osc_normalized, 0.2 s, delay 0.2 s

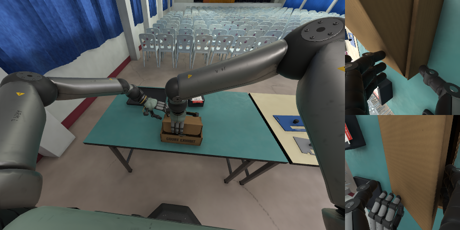R 580 20 149, 47 -2 -88, -88 3 -47, 120, tips 0 -56 147, 23 79 143, 0 81 142, -23 79 144. L 636 116 105, -1 -71 -70, 1 70 -71, 59, tips 0 39 145, 23 -38 146, 0 -38 147, -23 -38 147. Base. Head 6 46. Camera 136 10 630, 69 7 -72, 10 -99 0

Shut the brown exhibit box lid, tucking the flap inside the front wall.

[-0.009, 0.001, -0.011, 0.000, 0.000, 0.000, -0.89, 0.000, 0.000, 0.000, 0.000, 0.000, 0.000, 0.000, 0.000, 0.000, 0.000, 0.000, 0.000, -0.004, -0.005, -0.009, 0.000, 0.000, 0.000, 0.06, 0.000, 0.000, 0.000, 0.000, 0.000, 0.000, 0.000, 0.000, 0.000, 0.000, 0.000, 0.000, 0.000, 0.000, 0.000, 0.000, 0.000]
